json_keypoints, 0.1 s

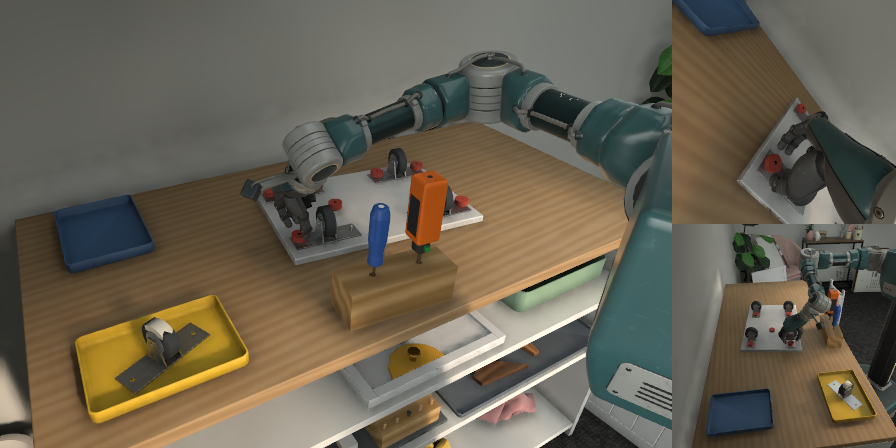R 609 -120 53, -10 -19 -98, 91 -42 -1, 37, tips 15 21 124, 24 73 125, 6 73 125, -10 41 65, -21 39 59. Base. Camera 129 501 557, 46 -71 -54, -83 -55 3
{"arm": {"points": [620.8, -96.3, 170.6, 583.1, -107.4, 53.7, 635.1, -131.8, 53.3], "thumb": [14.5, 20.6, 124.3], "index": [23.8, 73.1, 125.1], "middle": [6.1, 73.0, 125.0], "ring": [-9.8, 41.2, 64.7], "little": [-21.0, 38.7, 59.1]}, "base": [0.0, 0.0, 0.000]}

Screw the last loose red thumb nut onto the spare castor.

{"arm": {"points": [619.9, -112.8, 215.2, 584.0, -122.5, 97.4, 637.8, -144.3, 97.1], "thumb": [14.7, 20.9, 124.3], "index": [23.7, 73.4, 125.1], "middle": [6.1, 73.3, 125.0], "ring": [-9.8, 40.2, 65.7], "little": [-20.6, 38.7, 59.2]}, "base": [0.1, 0.0, 0.000]}
